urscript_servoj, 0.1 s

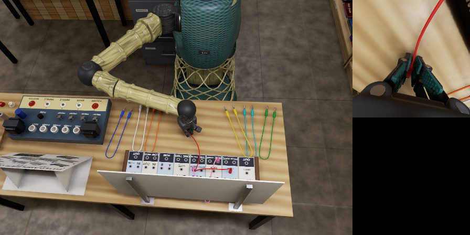R joints 99 39 82 116 97 86 42, 636 -67 863, -2 -1 -100, 57 -82 0, 12. Torso joints 523. Base. Camera 1233 19 2160, -46 -10 -88, -8 99 -7
servoj([1.7338, 0.6790, 1.4279, 2.0248, 1.6855, 1.4962, 0.7256])
rq_move(228)
set_torso([0.523])
set_base([0.000, 0.000, 0.0000])

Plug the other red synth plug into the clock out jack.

servoj([1.7693, 0.6793, 1.4435, 2.0224, 1.7225, 1.5178, 0.7225])
rq_move(255)
